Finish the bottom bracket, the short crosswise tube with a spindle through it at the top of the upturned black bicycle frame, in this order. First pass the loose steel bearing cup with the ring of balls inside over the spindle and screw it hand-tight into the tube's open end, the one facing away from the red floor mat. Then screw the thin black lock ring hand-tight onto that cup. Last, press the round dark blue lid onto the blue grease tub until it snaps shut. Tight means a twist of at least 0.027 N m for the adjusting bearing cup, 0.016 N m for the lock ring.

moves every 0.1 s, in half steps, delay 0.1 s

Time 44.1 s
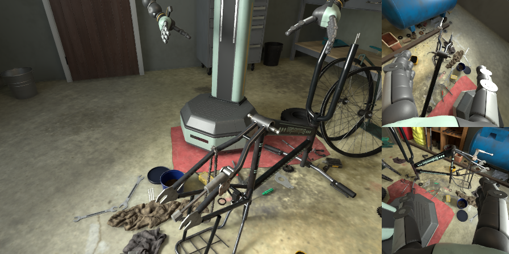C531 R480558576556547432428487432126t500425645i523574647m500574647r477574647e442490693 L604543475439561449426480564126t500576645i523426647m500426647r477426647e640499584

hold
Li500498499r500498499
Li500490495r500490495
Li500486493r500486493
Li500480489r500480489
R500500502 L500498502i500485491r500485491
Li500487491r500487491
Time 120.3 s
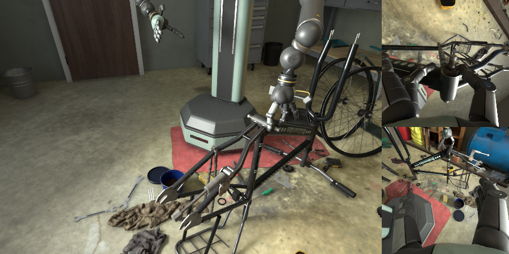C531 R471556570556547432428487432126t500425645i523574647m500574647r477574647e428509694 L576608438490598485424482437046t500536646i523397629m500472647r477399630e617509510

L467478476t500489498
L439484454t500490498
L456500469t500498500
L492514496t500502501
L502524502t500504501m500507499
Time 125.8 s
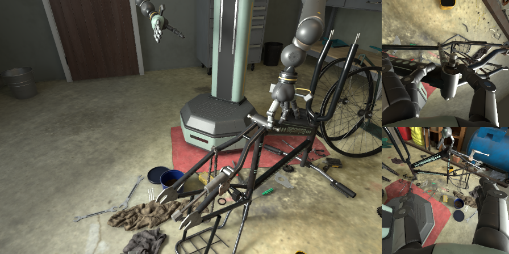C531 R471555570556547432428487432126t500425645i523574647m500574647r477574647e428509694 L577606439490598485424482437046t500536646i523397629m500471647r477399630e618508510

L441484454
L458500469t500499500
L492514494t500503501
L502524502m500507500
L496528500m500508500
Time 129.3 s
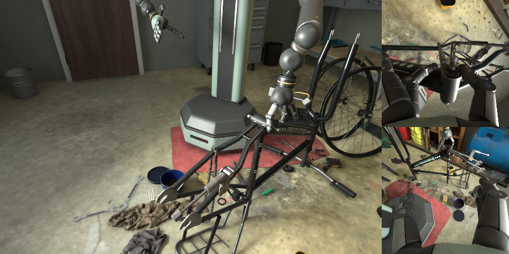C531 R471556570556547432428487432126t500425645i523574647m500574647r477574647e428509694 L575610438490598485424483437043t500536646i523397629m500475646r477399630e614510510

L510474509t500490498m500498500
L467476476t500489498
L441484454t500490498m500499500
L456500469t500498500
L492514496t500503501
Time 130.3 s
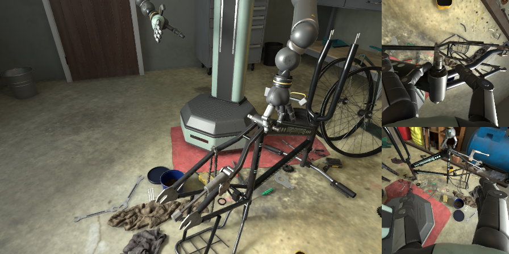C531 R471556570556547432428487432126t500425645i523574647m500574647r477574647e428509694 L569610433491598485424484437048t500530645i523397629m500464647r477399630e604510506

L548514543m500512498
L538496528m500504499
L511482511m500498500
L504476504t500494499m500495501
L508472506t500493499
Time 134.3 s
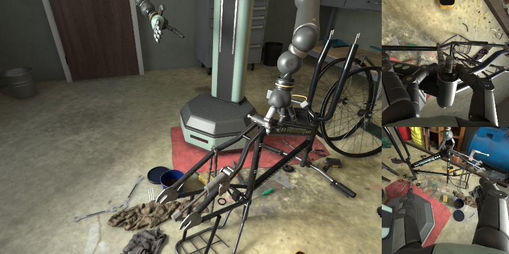C531 R471555570556547432428487432126t500425645i523574647m500574647r477574647e428509694 L575613438490598484424482437037t500535646i523397629m500480645r477399630e613511510

L504476504t500494499m500492501
L508472506t500492498m500493501
L517470513t500491498
L510472509t500490498
L467478476t500490498
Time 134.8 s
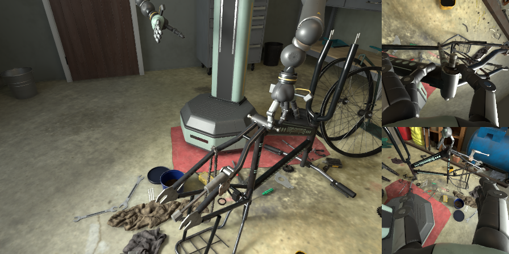C531 R471555570556547432428487432126t500425645i523574647m500574647r477574647e428509694 L577606439490598484424482437046t500535645i523397629m500472646r477399630e618508510

L439484452t500491498
L458500469t500499500
L494514496t500503501
L504526502m500507500
L496528500m500508500
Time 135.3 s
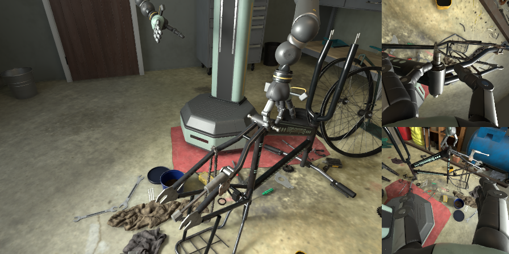C531 R471555570556547432428487432126t500425645i523574647m500574647r477574647e428509693 L570606433491598485424483437045t500528644i523397629m500466646r477399630e607509506

L488526497m500509500
L498524504m500510500
L526524530t500501500m500512499
L545518545m500510499
L536498528m500503499e547506523
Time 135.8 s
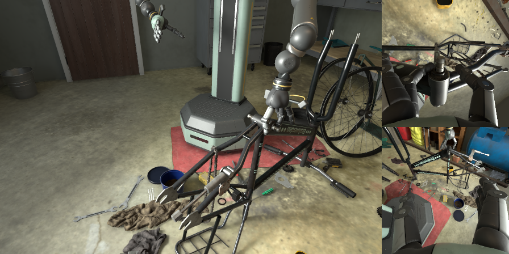C531 R471556570556547432428487432126t500425645i523574647m500574647r477574647e428509694 L573613437490598485424483437038t500530645i523397629m500474647r477399630e612511509

L511482511m500497500
L504474504t500494499m500495500
L510470507t500493499
L515472513t500492499
L508474508t500490498
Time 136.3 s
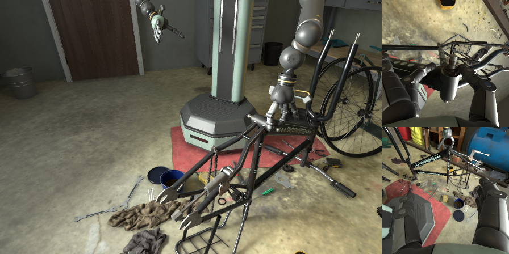C531 R471556570556547432428487432126t500425645i523574647m500574647r477574647e428509694 L576608438490598485424482437047t500536646i523397629m500472646r477399630e617510511

L465478476t500490498
L441484454t500491498
L458498469t500499500
L492514496t500502501
L502526502t500504501m500507500
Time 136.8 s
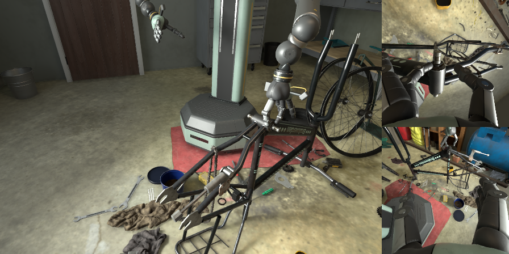C531 R471556570556547432428487432126t500425645i523574647m500574647r477574647e428509693 L569604433491598485424484437043t500527644i523397629m500466646r477399630e608509506

L496528498
L488526497m500508500
L498522504m500510500
L526522528m500511499
L546516543m500511499
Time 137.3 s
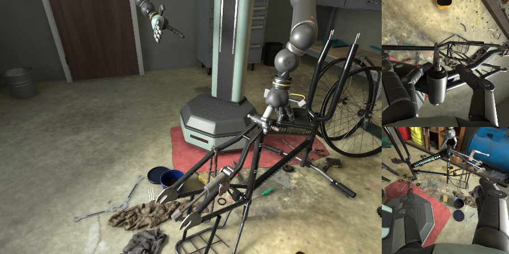C531 R471556570556547432428487432126t500425645i523574647m500574647r477574647e428509694 L570611433491598485424483437046t500530645i523397629m500467647r477399630e605511506

L536498528m500503499
L512482509m500498500
L504474504t500494499m500496500
L508470506t500492499
L515472513t500491499
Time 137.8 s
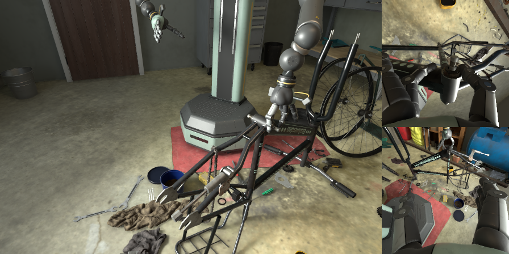C531 R471556570556547432428487432126t500425645i523574647m500574647r477574647e428509694 L575609438490598485424483437045t500536646i523397629m500473646r477399630e616510510

L506476508t500491498m500498500
L465478476t500490498
L441482454t500491498
L460498470t500498500
L492516496t500502501
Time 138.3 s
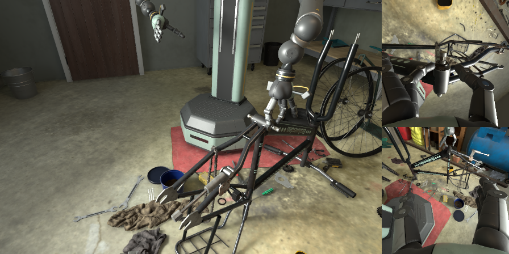C531 R471556570556547432428487432126t500425645i523574647m500574647r477574647e428509693 L569604433490598485424483437042t500527644i523397629m500466646r477399630e608508506

L502526502t500504501m500506500
L498528500m500507501
L488526497m500508500
L488520497m500510500
L492512500m500512499
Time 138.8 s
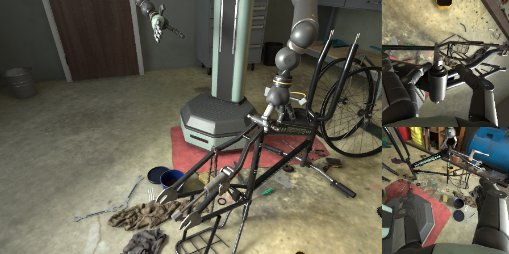C531 R471556570556547432428487432126t500425645i523574647m500574647r477574647e428509694 L569610433491599485424484437047t500530645i523397629m500465647r477399630e604510506

L494502502m500512499
Lm500512498
Lm500512498
L502500508m500512498
L528508528m500512498
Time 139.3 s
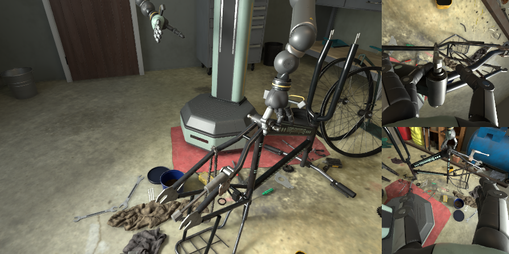C531 R471555570556547432428487432126t500425645i523574647m500574647r477574647e428509694 L569611433491598485424483437044t500530645i523397629m500468647r477399630e605511506

L546510543m500511498
L534496530m500502499
L511482511m500494501
L504476504t500494499m500492501
L508472506t500492499e516496505
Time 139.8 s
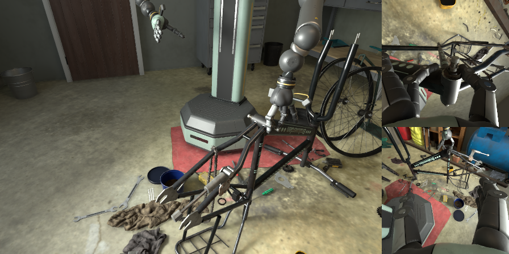C531 R471556570556547432428487432126t500425645i523574647m500574647r477574647e428509694 L575611438490598485424483437042t500536646i523397629m500476646r477399630e614510510

L515470513t500491498
L510472509t500490498m500498500
L467478476t500490498
L439486454t500492498
L456500469t500499500
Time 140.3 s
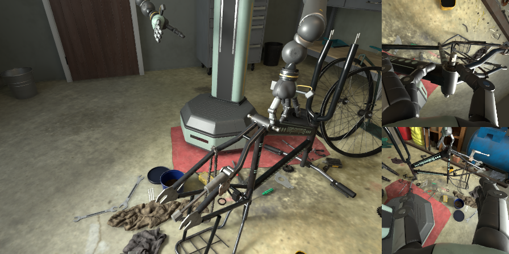C531 R472555570556547432428487432126t500425645i523574647m500574647r477574647e428509694 L572604436490598485424482437039t500528644i523397629m500471646r477399630e610509507

L492514496t500503501
L502524502m500507500
L496526500t500503501m500507500
L488526497m500508500
L498524504m500509500
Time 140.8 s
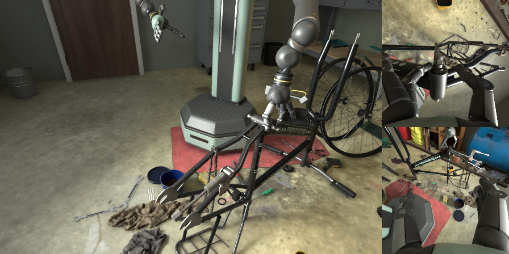C531 R472555570556547432428487432126t500425645i523574647m500574647r477574647e428509694 L570609433491599485424484437046t500530645i523397629m500466647r477399630e605510506

L526522528m500510499
L546516543m500509499
L534498528m500502500
L511482511m500498500
L504476506t500494499m500496500
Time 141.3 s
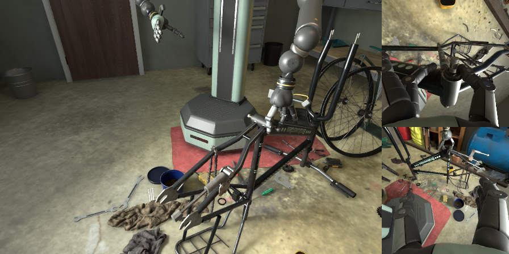C531 R471555570556547432428487432126t500425645i523574647m500574647r477574647e428509694 L575612438490598485424482437043t500536646i523397629m500475646r477399630e614511510

L508472506t500493498
L515472513t500492498
L508472508t500491498
L467476476t500490498
L441482454t500491498
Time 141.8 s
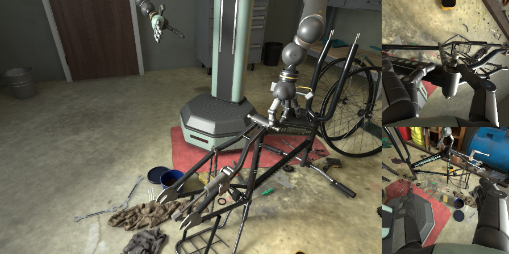C531 R472555570556547432428487432126t500425645i523574647m500574647r477574647e428509694 L576605439490598485424483437043t500532645i523397629m500471646r477399630e615509509

L458500469t500498500
L492516496t500502501
L502524502t500504501m500506500
L498528500m500507500
L490526497m500508500
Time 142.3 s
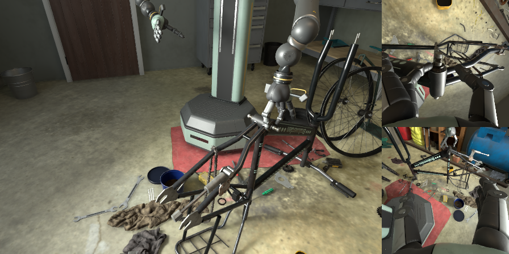C531 R471555570556547432428487432126t500425645i523574647m500574647r477574647e428509693 L570606434491598485424483437045t500529644i523397629m500466646r477399630e607509506

L488522495m500509500
Lm500511500
Lm500512499
L496498502
Lm500512498
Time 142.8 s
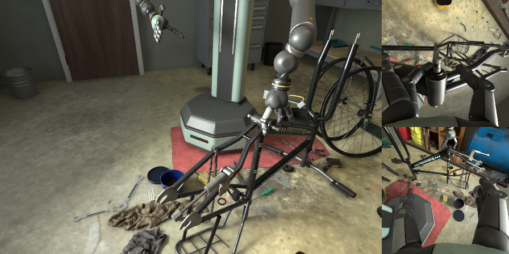C531 R471556570556547432428487432126t500425645i523574647m500574647r477574647e428509694 L569611433491598485424483437045t500530645i523397629m500468648r477399630e604510506

L502500508
L528508530m500512497
L546510543
L534496528m500502499
L512482509m500494501
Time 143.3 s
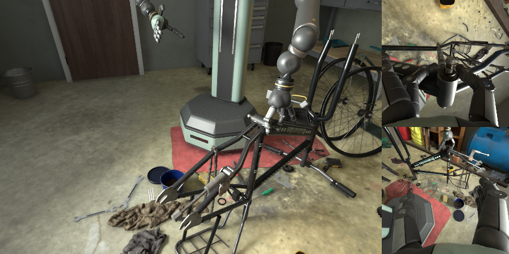C531 R471555570556547432428487432126t500425645i523574647m500574647r477574647e428509694 L575613438490598484424482437038t500535645i523397629m500479645r477399630e613511510

L504474504t500493499m500492501e510498503
L508470506t500492499m500493501
L515472515t500491499
L506476508t500491499
L465478476t500490498
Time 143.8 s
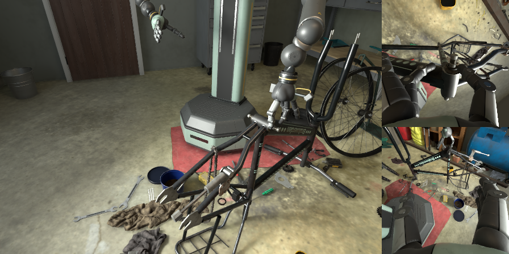C531 R472555570556547432428487432126t500425645i523574647m500574647r477574647e428509694 L577606439490598484424482437046t500535645i523397629m500471646r477399630e618509511

L441484454t500492498
L460500470t500499500
L492514496t500503501
L502524502m500507500
L496526500m500507500
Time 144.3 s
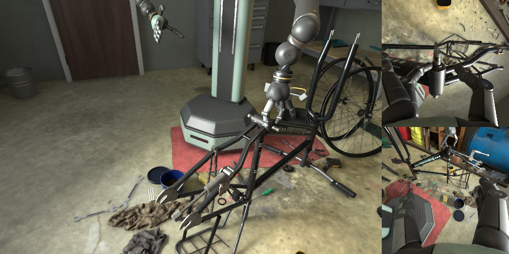C531 R471556570556547432428487432126t500425645i523574647m500574647r477574647e428509693 L570606433491598485424483437044t500528645i523397629m500466646r477399630e607509506

L490528499t500502500m500507500
L498524506m500507500
L524522530m500507500
L545518545m500506500
L534500530m500501500
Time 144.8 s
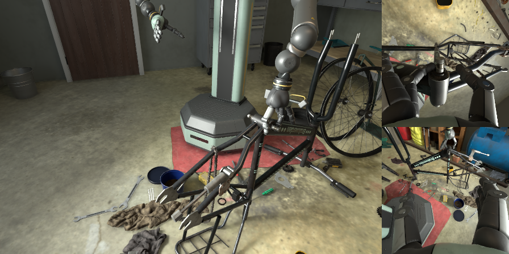C531 R471556570556547432428487432126t500425645i523574647m500574647r477574647e428509694 L573613437491598485424483438039t500531645i523397629m500474646r477399630e612512509

L511482511m500498500
L504474504t500494499m500496500
L508472506t500493499
L515472515t500492499
L506474508t500491499
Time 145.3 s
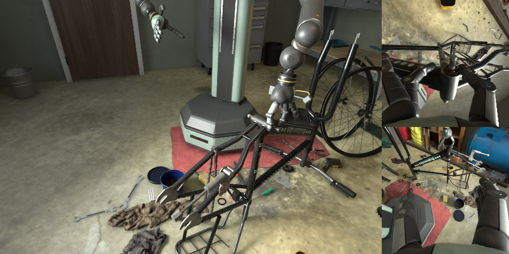C531 R471556570556547432428487432126t500425645i523574647m500574647r477574647e428509694 L575609438490598485424483437046t500536646i523397629m500472647r477399630e615510510

L465476476t500490498
L441484454t500491498
L460500470t500499500
L492516496t500503501
L502524502m500507500
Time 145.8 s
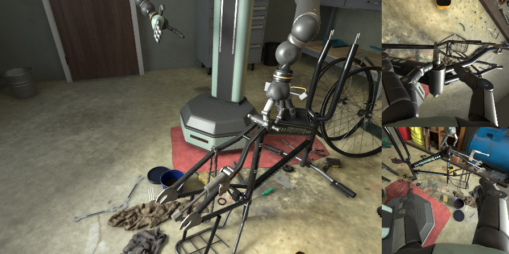C531 R471556570556547432428487432126t500425645i523574647m500574647r477574647e428509693 L569605433491599485424484437044t500527644i523397629m500465647r477399630e607509506

L498528500m500507500
L490526497m500508500
L488520497m500510500
L492510500m500511499
L494502502m500511499
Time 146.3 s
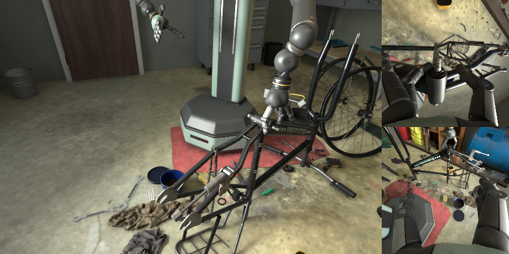C531 R471556570556547432428487432126t500425645i523574647m500574647r477574647e428509694 L569611433491598485424484437045t500530645i523397629m500467647r477399630e604510506

Lm500511498
Lm500511498
L502500508m500511498
L528508530m500511498
L546510543
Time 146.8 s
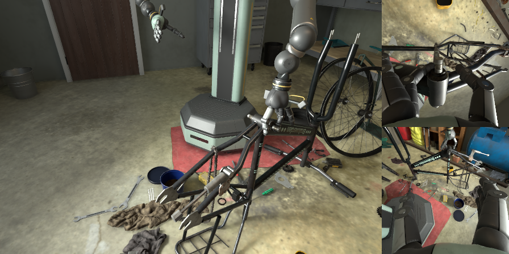C531 R471556570556547432428487432126t500425645i523574647m500574647r477574647e428509694 L571612435490598485424483438037t500530645i523397629m500475646r477399630e608511507

L534498530m500503499
L511482511m500495501
L504476506t500495499m500493501
L510472507t500493499m500493501
L517472513t500492498
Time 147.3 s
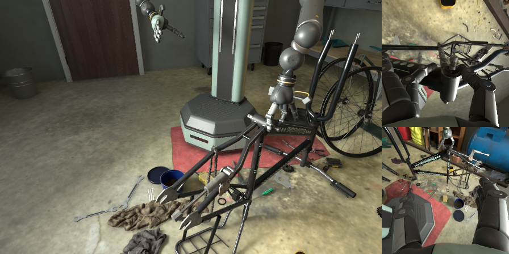C531 R471556570556547432428487432126t500425645i523574647m500574647r477574647e428510694 L575609438490598485424482437045t500536646i523397629m500473646r477399630e615510510

L519476517t500491498e527496512
L509488515t500491498
L504498508t500492498
Lt500493499
L502500504t500494499
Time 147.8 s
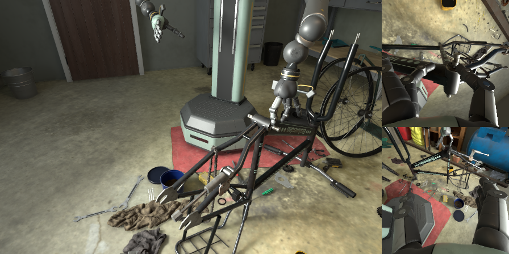C531 R471556570556547432428487432126t500425645i523574647m500574647r477574647e428509694 L578605440490598484424482437042t500531645i523397629m500471646r477399630e620509511

L490498495
L458490467
L437488450
L460500470t500501500
L492514496t500504501
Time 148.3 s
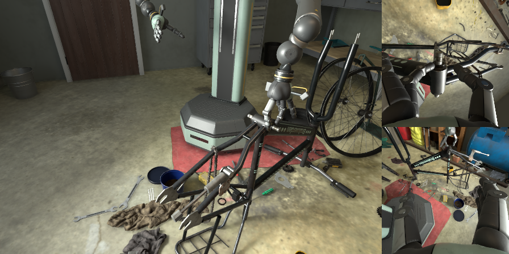C531 R471556570556547432428487432126t500425645i523574647m500574647r477574647e428509693 L569604433490598485424483437043t500526644i523397629m500465647r477399630e608509506

L502524504m500507500
L498526502t500504501m500508500
L490526497m500509500
L488520495m500510499
L492508498m500511499
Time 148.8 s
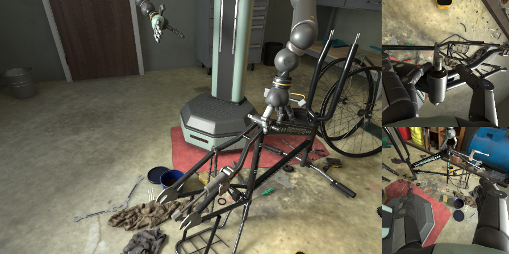C531 R471556570556547432428487432126t500425645i523574647m500574647r477574647e428509694 L569611433491598485424483437047t500530645i523397629m500466647r477399630e604511506

Lm500512498
Lm500512498
Lm500512498
L504498508m500512497
L530508528m500512497
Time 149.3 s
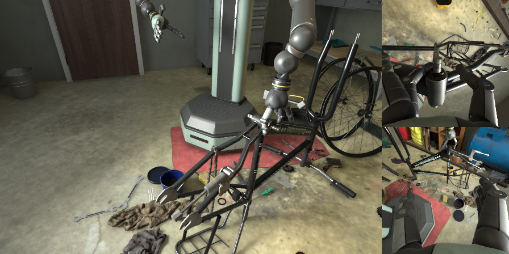C531 R471556570556547432428487432126t500425645i523574647m500574647r477574647e428509694 L570611433490598485424483437042t500530645i523397629m500470647r477399630e605511506

L546510541
L534496528m500502500
L511482511m500494502
L504476506t500494499m500492502
L508470506t500493499
